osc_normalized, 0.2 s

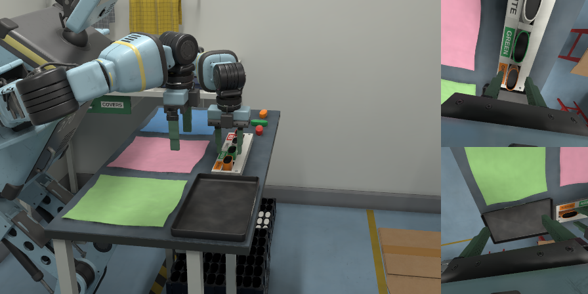R 505 -250 188, 0 0 -100, 0 100 0, 110. L 584 -35 70, 0 0 -100, 100 1 0, 46. Base. Camera 811 -1400 642, -17 91 -38, 98 18 -2

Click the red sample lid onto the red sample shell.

[0.000, 0.000, 0.000, 0.000, 0.000, 0.000, -1.00, 0.037, 0.228, -0.005, 0.000, -0.003, 0.013, 0.17, 0.000, 0.000, 0.000]
